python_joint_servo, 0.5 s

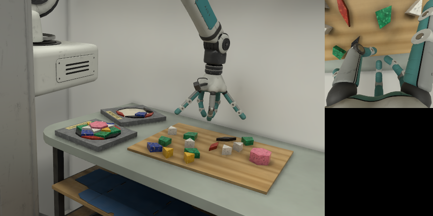R joints 21 62 71 0 47 -42, 671 -234 79, 0 0 -100, 93 36 0, 27, tips 0 -22 146, 112 -37 130, 13 17 146, -13 18 147, -113 -37 129. Torso joints 842. Base. Camera -445 -509 416, 89 36 -27, 39 -92 7
arm.servo_j([0.368, 1.082, 1.241, 0.004, 0.816, -0.735])
arm.gripper.move(0.027)
arm.move_thumb(0.000, -0.022, 0.146)
arm.move_index(0.112, -0.037, 0.130)
arm.move_middle(0.013, 0.017, 0.146)
arm.move_ring(-0.013, 0.018, 0.147)
arm.move_little(-0.113, -0.037, 0.129)
torso.move(0.842)
base.move(0.000, 0.000, 0.000)

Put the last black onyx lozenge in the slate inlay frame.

arm.servo_j([0.491, 1.107, 1.204, 0.001, 0.828, -1.132])
arm.move_little(-0.112, -0.036, 0.130)
